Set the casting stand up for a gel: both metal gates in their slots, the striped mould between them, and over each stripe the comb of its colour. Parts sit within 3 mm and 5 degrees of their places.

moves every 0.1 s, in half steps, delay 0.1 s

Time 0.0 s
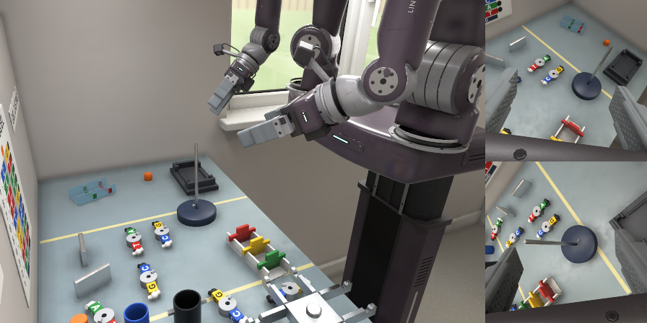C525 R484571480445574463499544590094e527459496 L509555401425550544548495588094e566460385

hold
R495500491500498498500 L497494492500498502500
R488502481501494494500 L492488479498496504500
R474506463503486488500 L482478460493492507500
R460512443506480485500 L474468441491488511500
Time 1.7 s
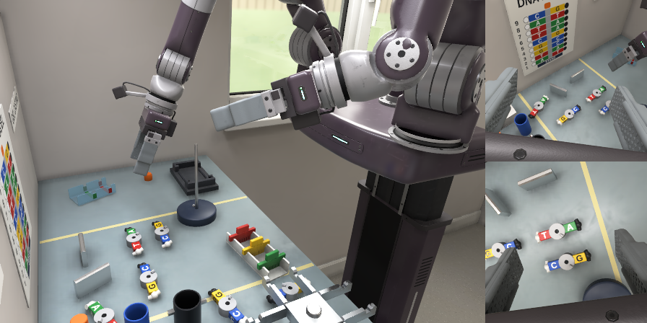C525 R442594429462590479466507594094e497483459 L497541374412541523531513594094e571457385

R435542431498490532500
R437548431494490536500
R439548435490490533500
R446546442491490529500
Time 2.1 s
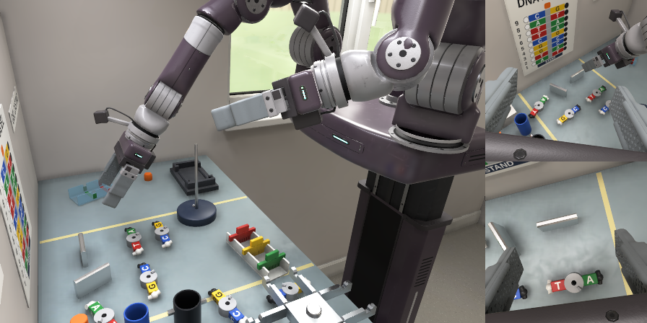C525 R428604415445579474458501591094e502510457 L497541374412541523531513594094e571457385

R456538459491492523500
R474528477
R489516493
R496504500498500504500
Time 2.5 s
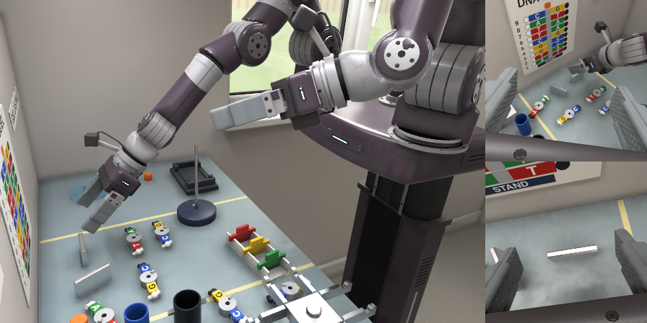C525 R422611408439573469455500589094e503525456 L497541374412541523531513594094e571457385

hold
hold
hold
hold
hold
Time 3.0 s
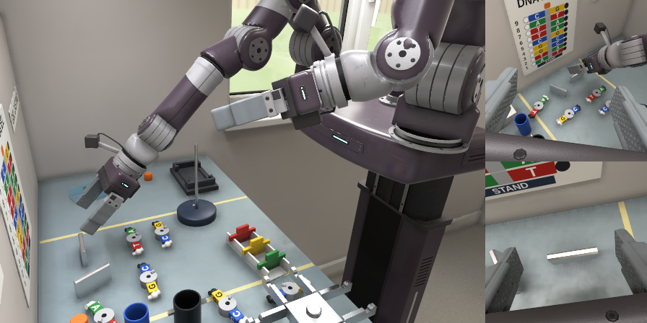C525 R422611408438572469455500589094e504527457 L497541374412541523531513594094e571457385

R502496502 L504498504
hold
hold
hold
hold
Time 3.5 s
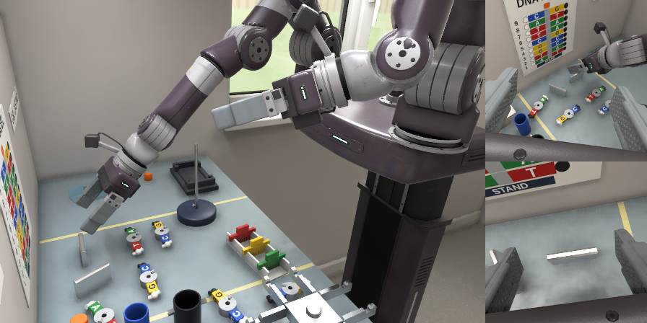C525 R422611409438572469455500589094e504527457 L497541375412541523531513594094e571457385

R496512500500500500492
R490526497
R485542494
R483552494502500500500
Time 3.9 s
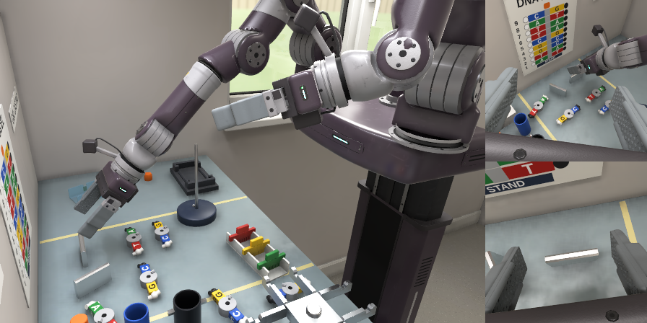C525 R420616408438572469455500589086e502531455 L497541375412541523531513594094e571457385

R485556494
R488550497
R494534497e489532493
R498518500
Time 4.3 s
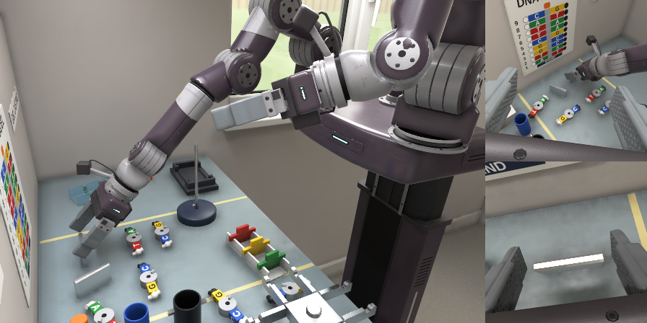C525 R417626407438573470455499589086e498541453 L497541375412541523531513594094e571457385

R500506500
R502502502
hold
hold
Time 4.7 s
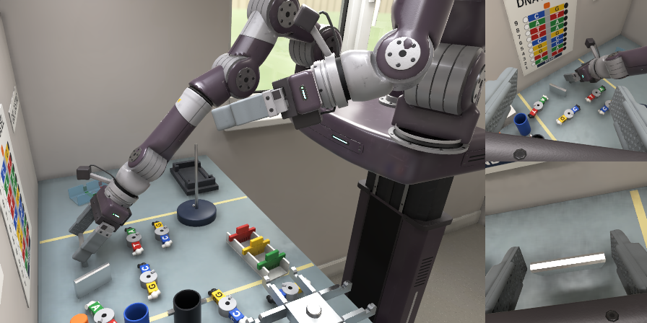C525 R417627406438572470455499589086e498542453 L497541375412541523531513594094e572457385

R502498502500500500460
R502498502500500500460
R502498502500500500460
R500498500500500500490
R500498500500500500490
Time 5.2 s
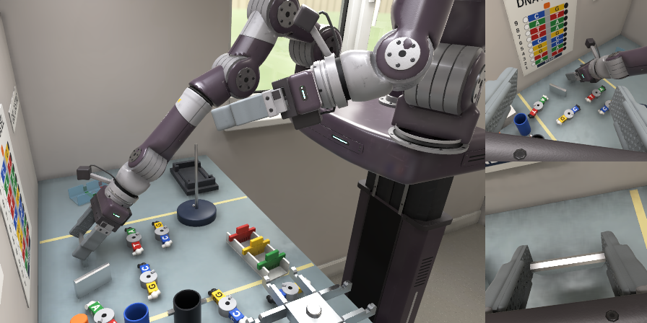C525 R417628407438572470455499589069e498542453 L497541375412541523531513594094e572457385

R502498500500500500490
hold
hold
R502498502
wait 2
R502480502
R502462504
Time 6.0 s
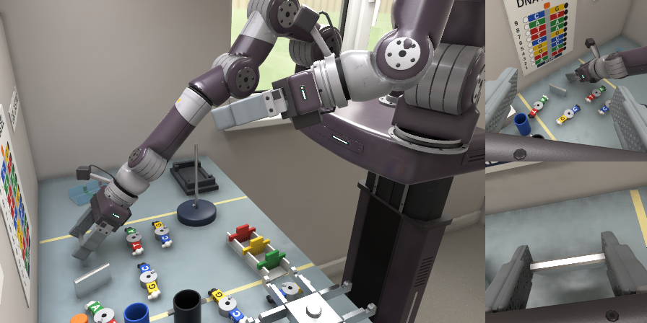C525 R417627406438573470455499589069e498542453 L497541375412541523531513594094e572457385

R501442510500496500500
R503434525500492500500
R503436549500482500500
R504448571500472500500
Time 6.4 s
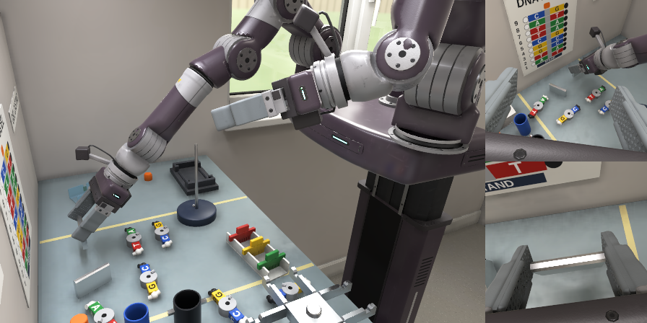C525 R417614411440572466450499586069e499529458 L497541374412541523531513594094e571457385

R507462585500464500500
R511472588500462500500e489460565 Le500502500
R517478584500462500500e482460558 Le500504500
R526480579500462500500e484464557 L502498500e500504500
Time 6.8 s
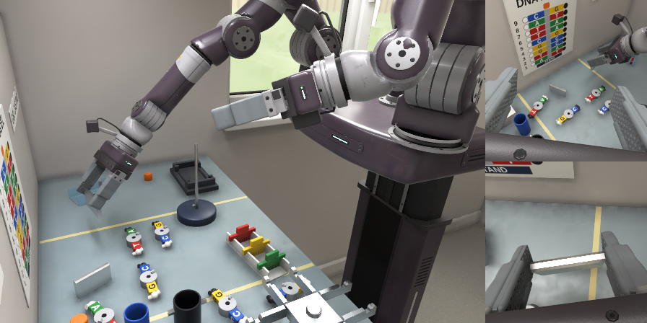C525 R418609426449572453432499573069e498522468 L497541375412541523531513594094e572457385

R536484574500462500500 Le500498500
R542488571500462498500
R545492569500462498500
R547492570500462500500
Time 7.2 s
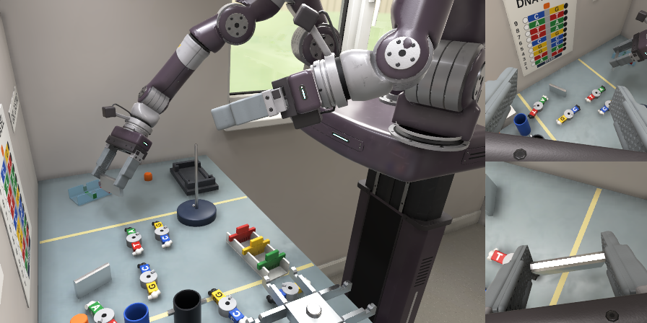C525 R427606443466572440413500550069e496516481 L497541375412541523531513594094e572457385

R549492568500462500500
R551492566500460500500
R553494564500460500500
R555494564502462500500
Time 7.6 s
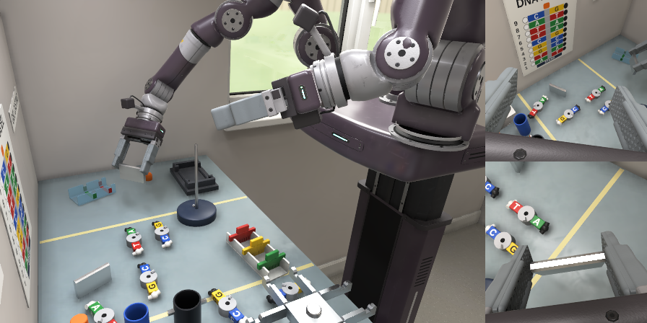C525 R437604456483572432403499524069e496514490 L497541375412541523531513594094e571457385

R558496563502462498500
R559496563500462498500
R564498559500460500500
R568500558500460500500
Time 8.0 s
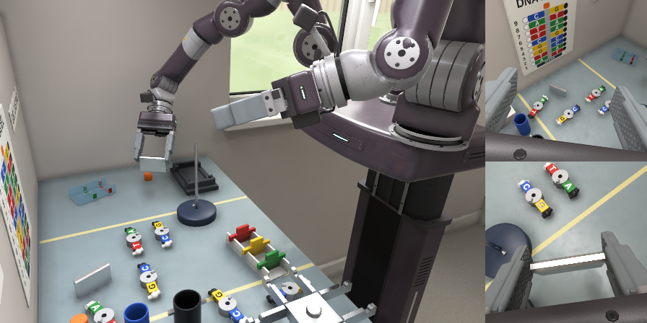C525 R447604467499572430400500502069e496514496 L497541375412541523531513594094e571457385

R575504552500460500500
R583508549500462498500
R590514544502462498500
R590520540502462498500
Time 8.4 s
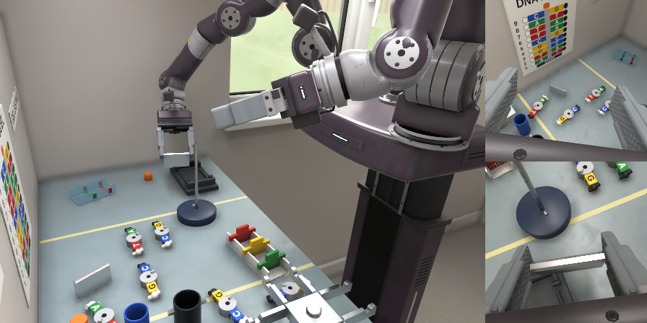C525 R464605479519572433404499472069e498514502 L497541375412541523531513594094e571457385

R575532530500468500500
R556540522500478500500
R531534511500488500500
R512520503
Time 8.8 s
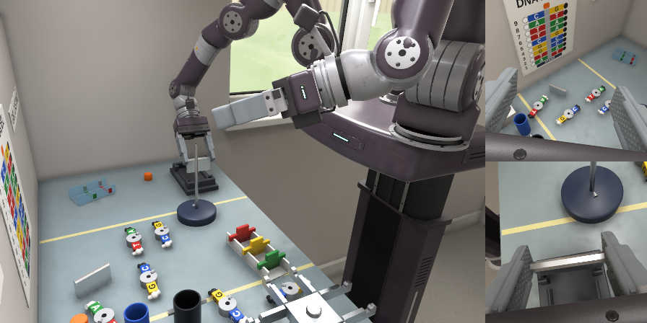C525 R476613484530571437410499456069e499517505 L497541375412541523531513594094e571457385

R502508500
hold
hold
hold
hold
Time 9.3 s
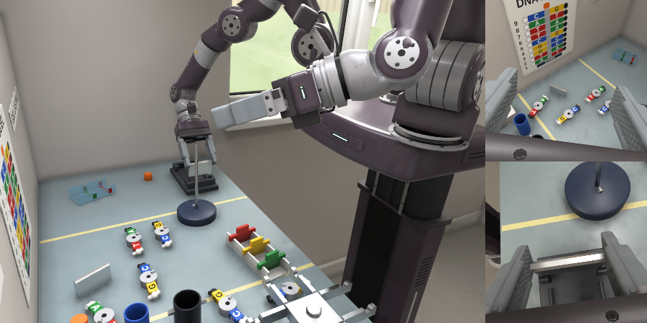C525 R476614484530572437410499456069e498518505 L497541375412541523531513594094e571457385

hold
R502498498
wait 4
R502504498500500498500
R502508498
